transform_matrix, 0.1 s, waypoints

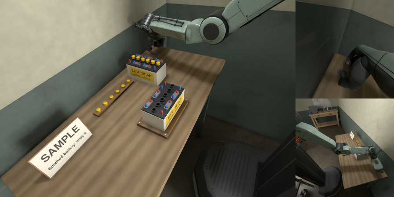R 754 -254 32, 29 -3 -96, -11 -99 0, 14, tips 22 33 129, 23 80 131, 8 52 89, -13 49 79. Base. Camera 239 571 539, 42 -58 -70, -85 -52 -9
matrix: 0.950 -0.112 0.291 0.754 -0.107 -0.994 -0.034 -0.254 0.293 0.001 -0.956 0.032; gripper: 0.014; thumb: 0.022 0.033 0.129; index: 0.023 0.080 0.131; middle: 0.008 0.052 0.089; ring: -0.013 0.049 0.079
base: 0.000 0.000 0.000

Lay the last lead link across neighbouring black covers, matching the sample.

matrix: 0.951 -0.108 0.291 0.754 -0.103 -0.994 -0.032 -0.253 0.293 0.000 -0.956 0.025
